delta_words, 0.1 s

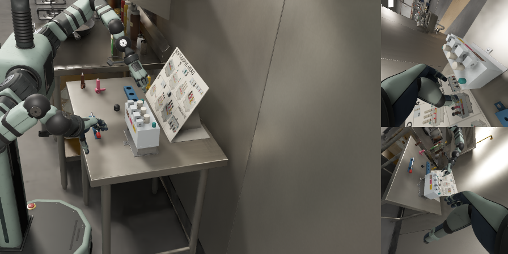R -229 821 1102, 32 93 18, 25 -27 93, 81, tips 13 -10 103, 18 89 104, 3 90 105, -11 90 102. L -120 898 1606, 27 95 17, -54 0 84, 27, tips 12 -12 105, 12 -66 106, 5 -37 61, -8 -33 55. Base. Camera 1954, 6 56 83, 99 -10 0

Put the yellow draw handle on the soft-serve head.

R away 1 tipaway 0t500500500i500500500r500500500 L right 2 away 57 cw 1 open 1t500500500i500501500m500500501r500500500 B500500500
